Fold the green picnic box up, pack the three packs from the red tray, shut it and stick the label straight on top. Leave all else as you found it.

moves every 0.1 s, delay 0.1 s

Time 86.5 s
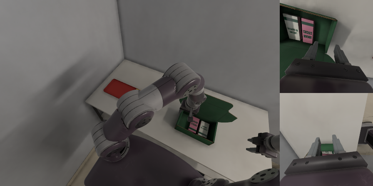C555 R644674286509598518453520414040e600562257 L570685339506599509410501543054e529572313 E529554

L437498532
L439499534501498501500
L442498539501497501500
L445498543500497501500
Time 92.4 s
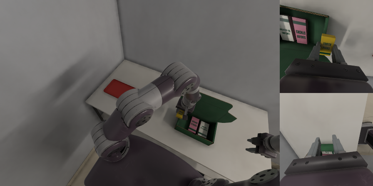C555 R644675286509598518453520414040e600563257 L571689340504599509412499548039e531576313 E529554

L514501492
hold
hold
hold
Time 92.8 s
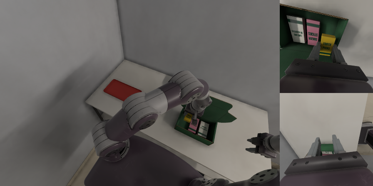C555 R644675286509598518453520414040e600563257 L580690336504600509412499548039e535580310 E529554

hold
L500515499
L499531500
L499536500
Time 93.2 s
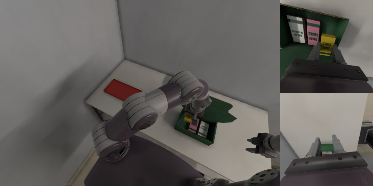C555 R644675286509598518453520414040e600563257 L581693336505599509412500548039e536582311 E529554

L499533500
L499527499
L498521499
L498513499
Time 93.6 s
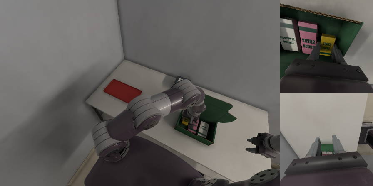C555 R644675286509598518453520414040e600563257 L581707336504600509412500548039e539594312 E529554

L499506500500500499505
hold
hold
hold
